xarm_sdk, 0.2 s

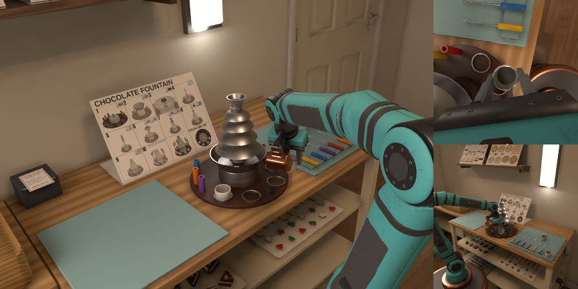R 356 -298 91, 6 -35 -94, -99 -16 0, 48. Camera -136 676 729, 56 -69 -47, -79 -61 -5
arm.set_servo_cartesian([356.2, -298.4, 91.4, -179.9, -20.5, -80.6])
arm.set_gripper_position(369)

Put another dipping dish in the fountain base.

arm.set_servo_cartesian([338.4, -234.0, 87.7, -179.8, -20.0, -78.7])
arm.set_gripper_position(300)
